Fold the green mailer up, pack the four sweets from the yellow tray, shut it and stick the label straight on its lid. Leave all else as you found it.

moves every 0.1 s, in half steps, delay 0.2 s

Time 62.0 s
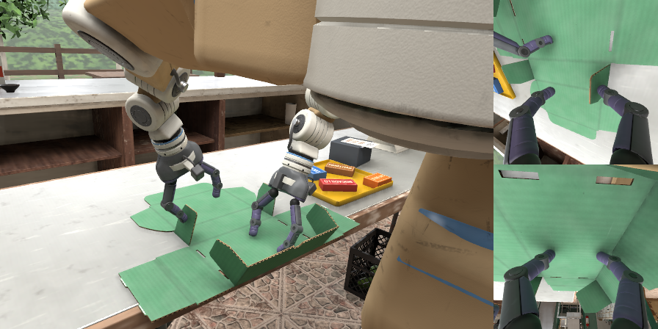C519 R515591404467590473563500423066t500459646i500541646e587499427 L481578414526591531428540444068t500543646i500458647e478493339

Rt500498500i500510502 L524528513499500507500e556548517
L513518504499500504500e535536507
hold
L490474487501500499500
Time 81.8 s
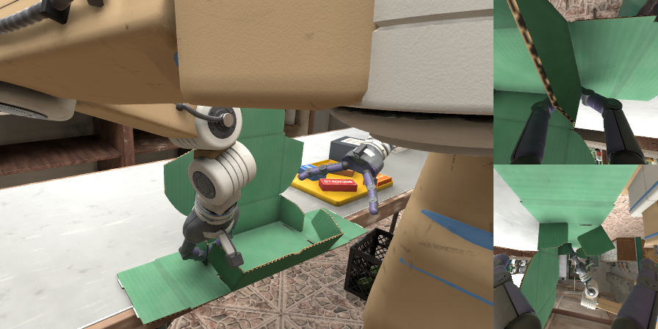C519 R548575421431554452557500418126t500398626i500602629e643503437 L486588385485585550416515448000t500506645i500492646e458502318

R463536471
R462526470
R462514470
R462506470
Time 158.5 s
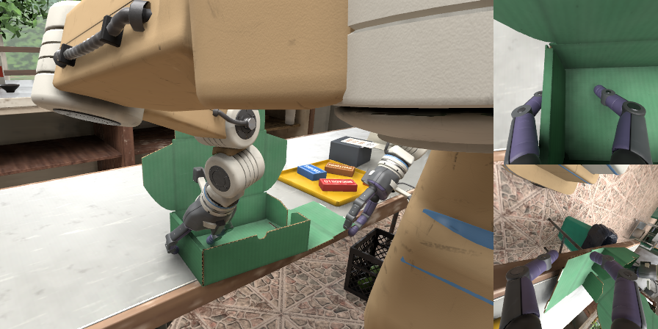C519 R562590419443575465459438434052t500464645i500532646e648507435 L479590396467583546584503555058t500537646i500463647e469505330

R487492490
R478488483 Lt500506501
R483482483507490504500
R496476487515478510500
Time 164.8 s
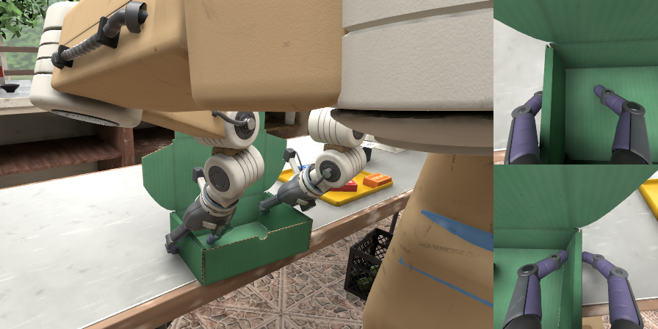C519 R519585426458568560585505553017t500481645i500514644e574502415 L479590396467583546584503555058t500537646i500463647e469506330

Rt500514495i500486495
Rt500516494i500484493
Rt500517493i500481492
Rt500518492i500480491 Lt500502501
Rt500520491i500477489
R504500501501500499500t500518493i500479491
R501504501507500493500t500515494i500483493
R500512500511502489500t500513495i500486495
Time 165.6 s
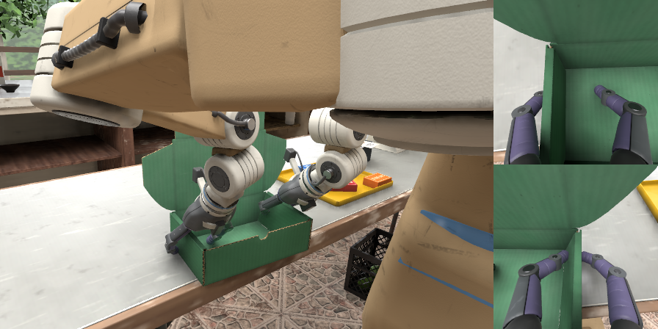C519 R519585426458568560585505553014t500482645i500513644e574502416 L479591396467582546584503555058t500538645i500463647e469506330

R500516500511502489500t500512496i500488496 Lt500502502
R501520501509500492500t500510497i500488496
R504522501506500494500t500509498i500486495
R506522503504500499500t500508498i500486495
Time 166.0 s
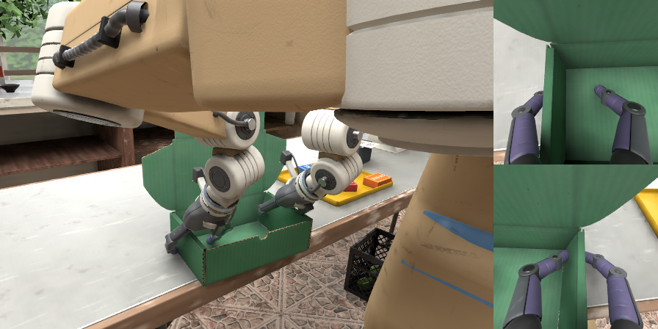C519 R518586426462566565585498553015t500483644i500514645e570504411 L479590396467582546583503555058t500538646i500463647e469506330

R506520503i500486495
Ri500487496 Lt500501500
Rt500508498
hold
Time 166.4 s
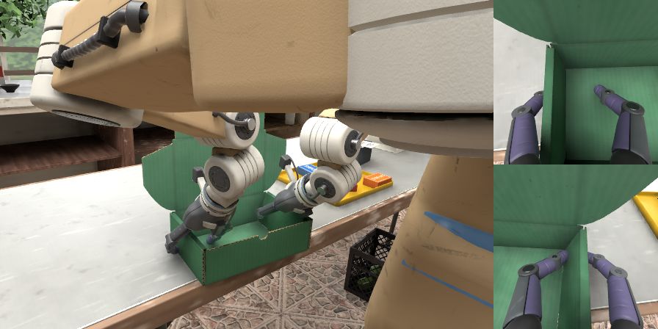C519 R518587426462563567585495553017t500482645i500516645e569506409 L479590396467582546584503555058t500538647i500463647e469506330

Rt500511496i500482493
R506510503496502496500t500521491i500469484
R506508503493502493500t500530485i500458473
R506506503493500493500t500530484i500458472
R506504503493500496500
R507504501494500500500
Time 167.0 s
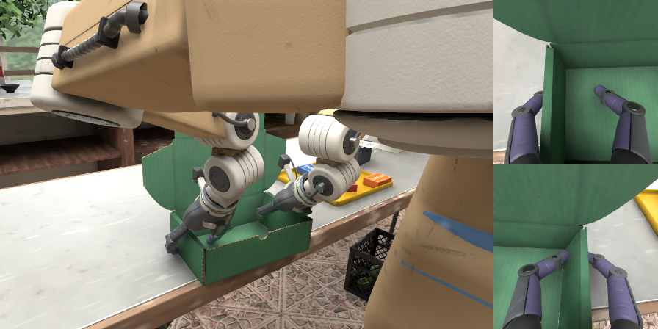C519 R518587426463565566585495552016t500483644i500515645e569505410 L479590396467582546584503555058t500537646i500463647e469506330

R507504501493500504500
R506502500491500508500
R503498497490500513500t500521488i500464475
R503498497493500513500
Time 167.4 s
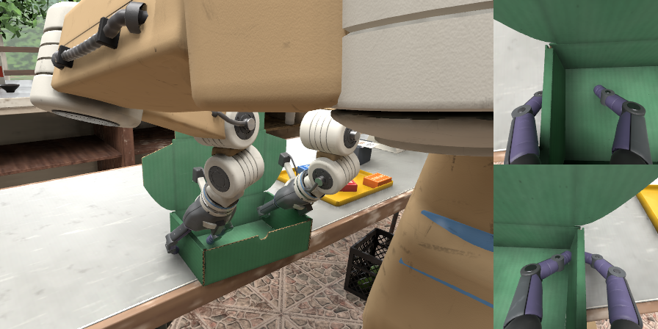C519 R519588427463568563585498552002t500491641i500509643e571504412 L479590396467583546584503555057t500537646i500463647e469506330

R503498497494500511500
R501496496494500508500 Lt500503501i500501499
R501496496494500508500
hold
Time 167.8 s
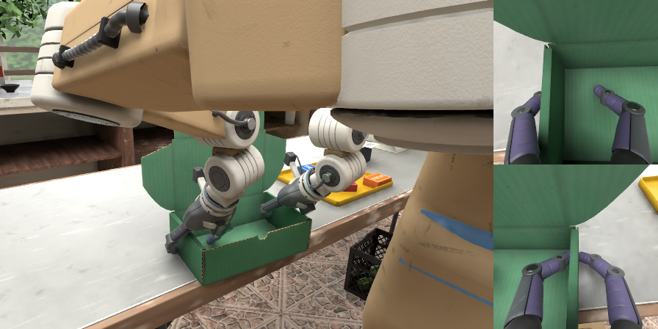C519 R519588427458568560585507552003t500490642i500509643e575503416 L479590396467583546584503555057t500537646i500463647e469506330

hold
hold
R499500496507500490500t500518491i500470483
R499504496517500480500t500514494i500476488
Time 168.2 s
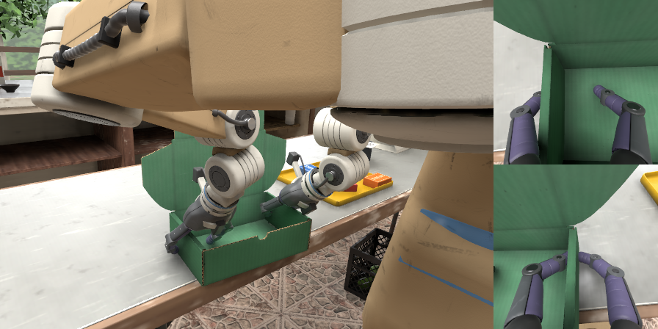C519 R519588427455567559585512552003t500490642i500509643e576503418 L479590396467583546584503555058t500537646i500462646e469506330

R499506493520500483500t500511496i500480491 Lt500504501
R500510494517500489500t500509497i500482492
R501514496513500496500t500507497i500484493 Li500501500
R501516496508500500500t500506498i500485494
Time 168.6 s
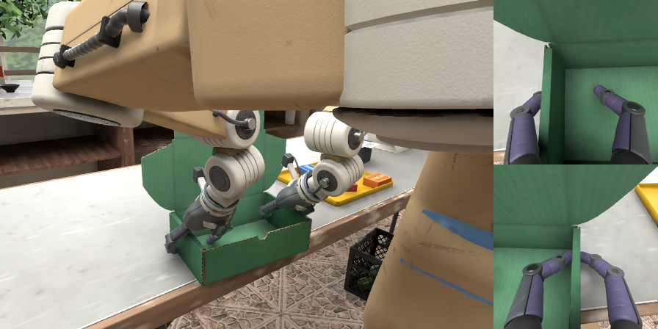C519 R519588427460566564585501553003t500490643i500510643e571505412 L479590396467582546584503555058t500537646i500463646e469506330

R500518497t500505498i500486494
R500516497i500487494
R500520497i500487495
R501522499 Li500500501
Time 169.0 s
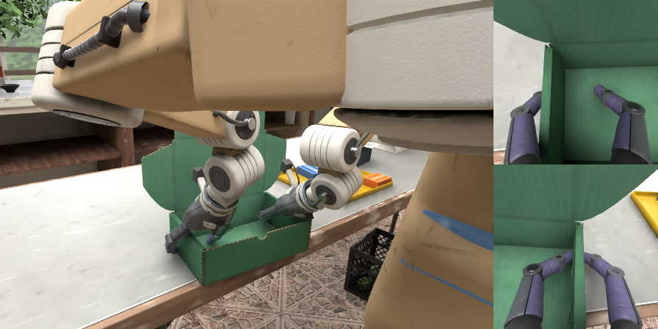C519 R519589427462561569585494553004t500490643i500510644e569508408 L479590396467582546584503555058t500537646i500463646e469506330

R501522499i500487495e506526497
R501522499t500504499e509532497
Ri500487495
hold
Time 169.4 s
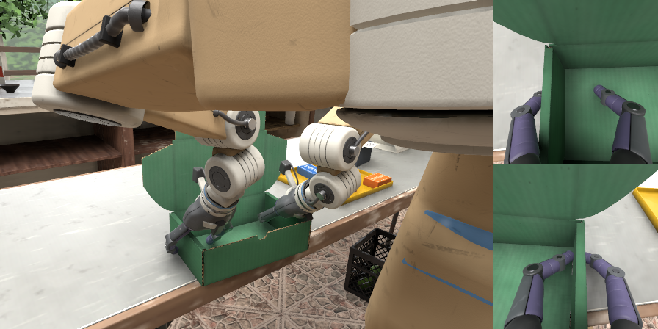C519 R519590427462563568585494553005t500490643i500511644e570508409 L479590396467582546584503555058t500537646i500463647e469506330

hold
R501506501504500504500t500503499i500490496
R501494501500500500500t500501500i500497499
R500488500494502497500t500499500i500501500
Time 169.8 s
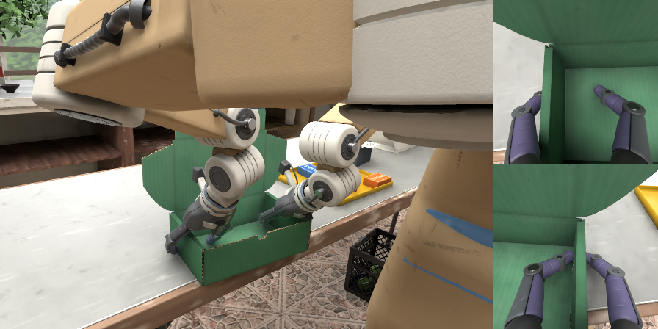C519 R519590426463565567585494553005t500490643i500511645e571509410 L479590396467582546584503555058t500537646i500463647e469506330

R500486494490502493500t500497500i500503500
R503486489483502489500t500495500i500505500
R504488482478502486500t500482501i500518500
R504490479478502486500t500478502i500526500
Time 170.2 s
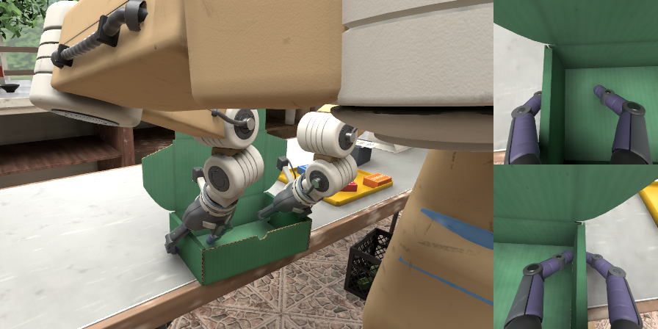C519 R519589426465569563585495553008t500489644i500513645e572506412 L479590396467583546584503555058t500537646i500463647e469505330

R502492479480500489500t500482502i500519501e500478506
R499494487489500494500t500490501i500509501e494480497
R497494494e492486491
R496494496i500499500
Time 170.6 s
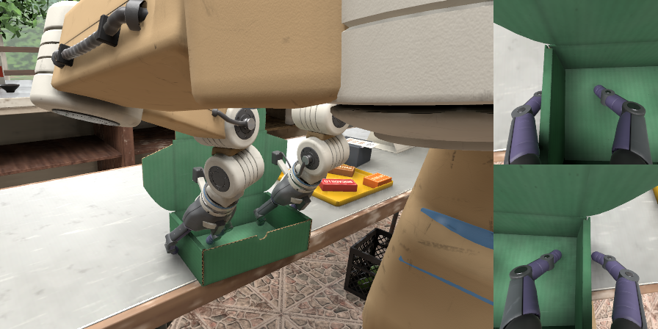C519 R519588422473581553585494552047t500469645i500533646e572502414 L479590396467583546584503555058t500537646i500463647e469505330

R497496494i500499500
hold
hold
hold
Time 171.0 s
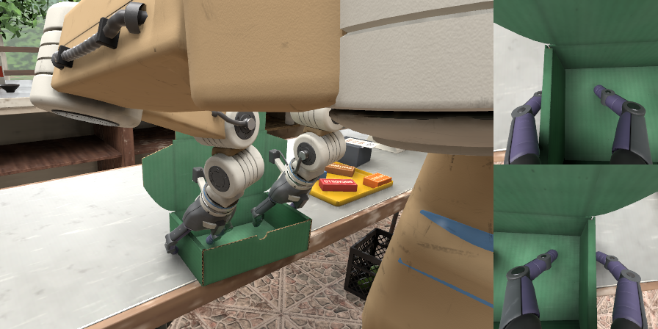C519 R518587421474583550585495553058t500463646i500537647e571500413 L479590396467582546584503555058t500537646i500463647e469506330

hold
hold
R504498501
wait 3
R503500506507500510500 L497502500510502504500
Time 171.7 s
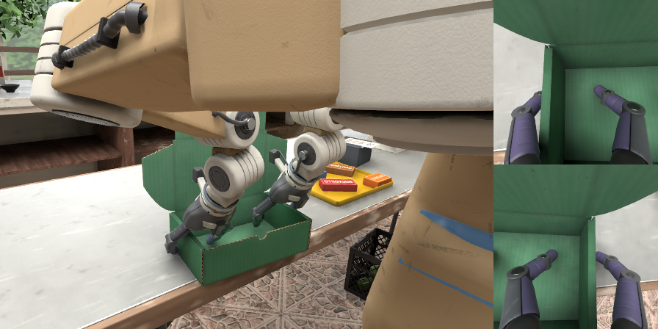C519 R518587421474583550585495553058t500463646i500537647e571500413 L479590396467582546584503555058t500537646i500463647e469506330

R504504510513500521500 L493494504520504506500
R503504511513500521500 L491486508523502506500t500502501
R503500511510500518500 L491484511520502506500t500499500
R500498514507500513500 L491488514514502503500t500497499
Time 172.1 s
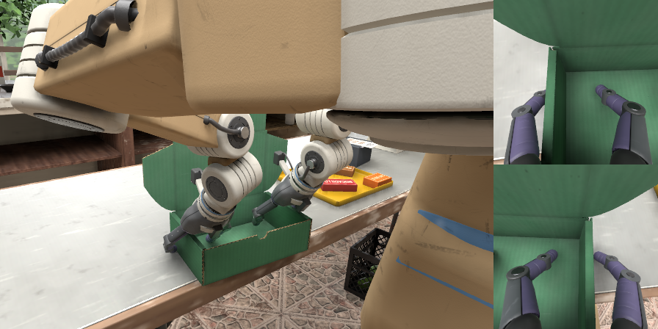C519 R518588422468578554585498552058t500463646i500537647e572501414 L478590397467579552584500554061t500540647i500463647e466506327

R497500517 L491492517
R493500521501500501500 L493494521503500500500
R491498525 L493496524
R491496540501498501500 L494498534500498500500
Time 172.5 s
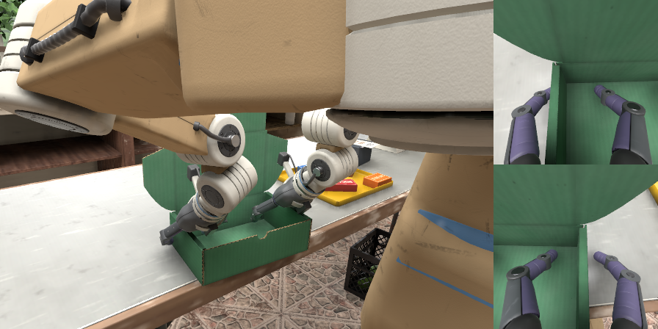C519 R517588426462572558585503552058t500463646i500537647e574503415 L476588401466572560585497553058t500538646i500463647e465506325

R491496554501494501500 L498498547500496500500
R492496569500492500500 L502498559500494500500
R494496576499490501500 L505496565500492500500i500500499
R495496581499490501500e542496537 L508496568500490500500
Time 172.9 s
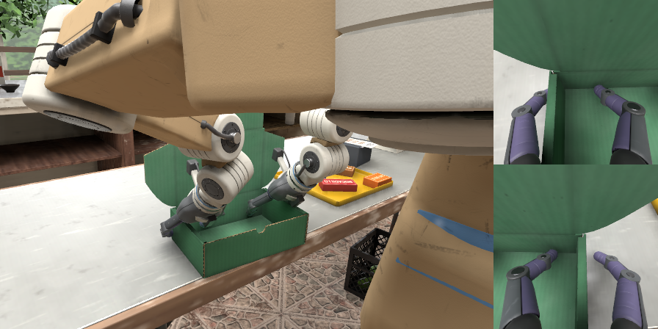C519 R515588436460572557584503554058t500463646i500537647e576501418 L474588410464572559584497555058t500537646i500463647e468506329

R496496579499488501500e546508536 L509496567501490501500
R501498569500490500500e545516532 L509496555501490501500i500501500
R505496554501492501500e531510520 L508494540501492501500
R508496528e522504514
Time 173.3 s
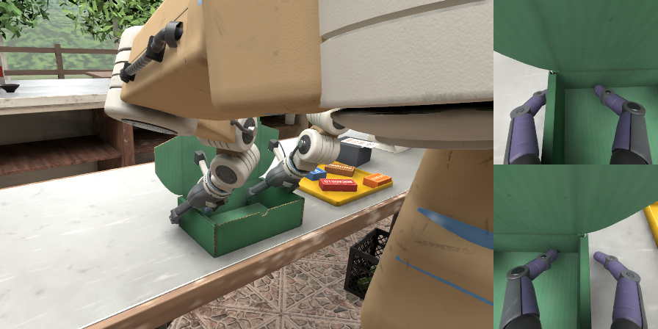C519 R513588451457572554580503559058t500463646i500537647e584500425 L475588422461572557580497560059t500537646i500462646e481509338

R511492506499496501500e515500510 L501492493
R517484483e521500513 L503484472501498499500
R524468471499500499500e524488516 L509470458499500496500
R530444465494500494500 L515444452493500496500
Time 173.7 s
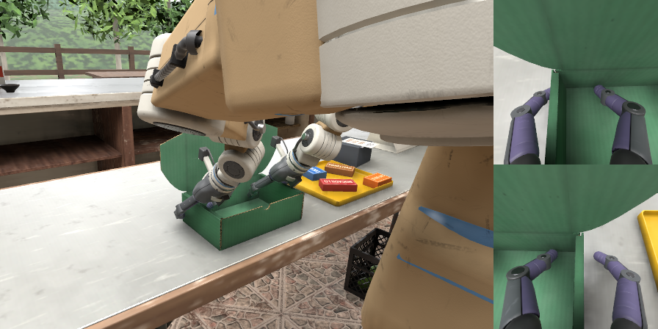C519 R515588458454572552578504563058t500463646i500537647e590500429 L476587427458572555578497563058t500537646i500463647e487510342

R530422465490500490500 L519420453489500491500
R533410462486500489500 L522408454486500489500
R533406459485500487500 L524406454485500487500
R534406458486500486500 L529406455483500489500e499428501
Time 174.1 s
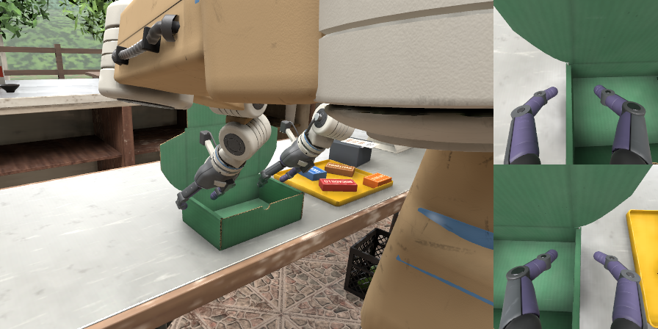C519 R521576451457576548577504563058t500463646i500537647e595493432 L480575418462576552578496562058t500537646i500463647e479503338

R533414459486502486500e507428490 L531414458485500490500e506414503
R523442472490502490500e502448490 L523442472487500493500e511436503
Le510474504
hold
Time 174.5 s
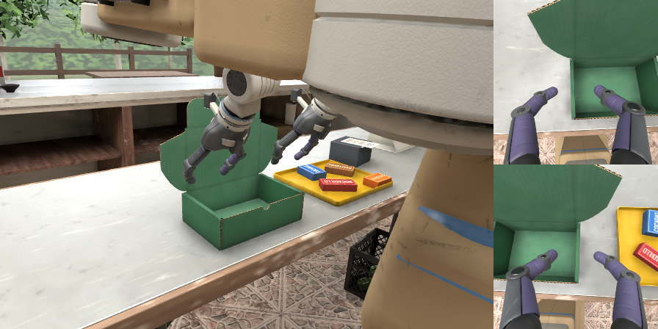C519 R528558443463584540578504563058t500463646i500537647e599479432 L486558409469584545578496562058t500537646i500463647e476488337

R500498500 L500498497
hold
hold
R500494494 L501496496
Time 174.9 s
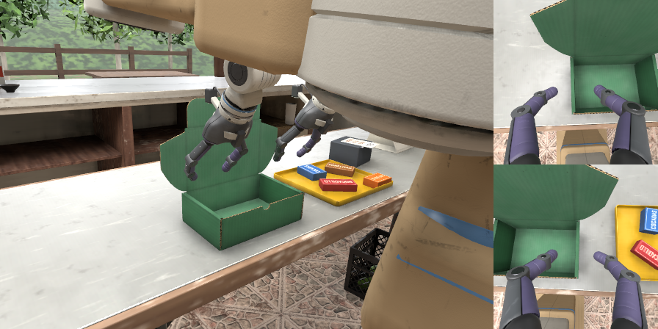C519 R528557443464585540578503563058t500463646i500537647e599476432 L486557409469585543578497562058t500537646i500463647e477485338

L500496494
hold
hold
hold
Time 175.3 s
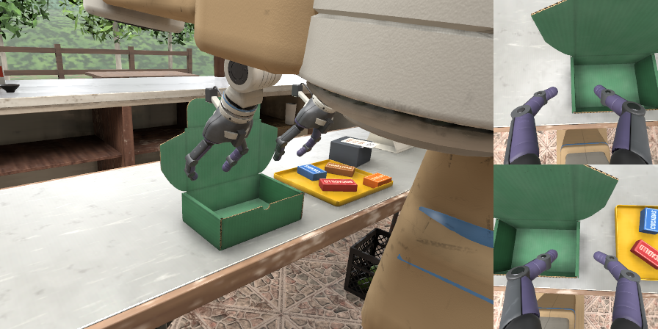C519 R528557442464585540578503563058t500463646i500537647e599475432 L486557408469585543578497562058t500537646i500463647e477484338

R513500516493514501500t500495500i500505500
R528504537487532504500
R543510556482548507500
R552512564477556508500t500498500
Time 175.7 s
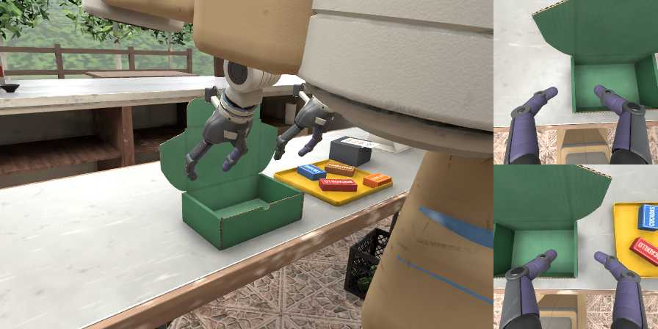C519 R530557445466586539582506557062t500460646i500539647e599476432 L486557408469585543578497562058t500537646i500463647e477484337

R557512567476560510500
R560512567477560511500
R564512563480562511500
R566510559480562511500
